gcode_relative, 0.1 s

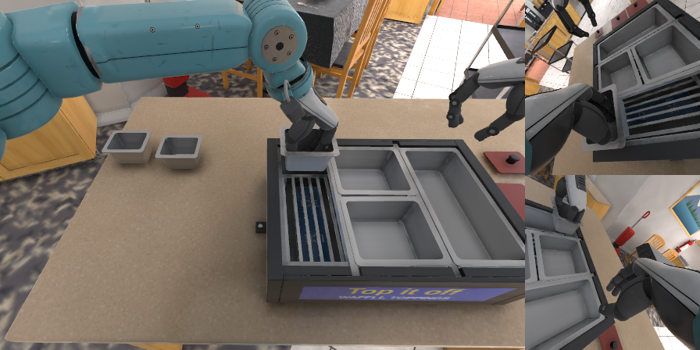R 518 -350 186, 0 0 -100, 82 58 0, 27, tips 15 26 125, 21 68 125, 4 67 125. L 499 -69 130, -10 20 -97, -39 89 23, 17, tips 15 -31 124, 21 -64 125, 4 -63 125. Base. Head 0 50. Camera 182 0 457, 64 0 -77, 0 -100 0

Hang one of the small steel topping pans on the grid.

T1 G91 G1 X0.0 Y0.0 Z0.0 A0.0 B0.0 C0.0 S26.5
T2 G91 G1 X-0.4 Y-0.6 Z-11.6 A0.0 B0.0 C0.0 S45.3
